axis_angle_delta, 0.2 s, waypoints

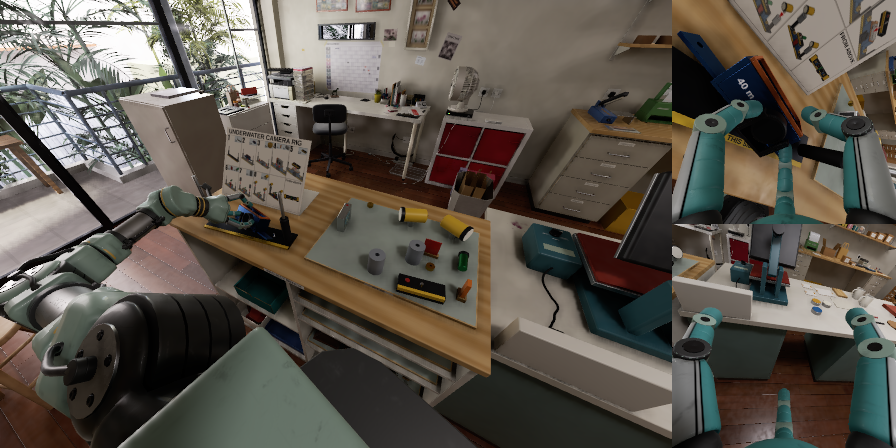R 271 -544 204, 95 10 -29, 2 -97 -25, 142, tips 0 -82 147, 71 41 147, -71 41 147. L 335 709 102, 78 5 -63, 63 2 78, 56, tips 0 31 147, 35 -16 148, -34 -17 148. Base. Head 42 41. Camera 84 56 596, 56 50 -66, 67 -75 0

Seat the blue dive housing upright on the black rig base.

right position: 0.1 0.1 0.0; rotation: -0.87 -0.07 0.48 0.8
left position: -2.1 0.1 -1.0; rotation: 0.01 -1.00 -0.09 5.3; gripper: 4.1; thumb: 0.0 0.0 -0.1; index: -2.1 -0.2 -0.5; middle: 2.1 0.2 -0.6
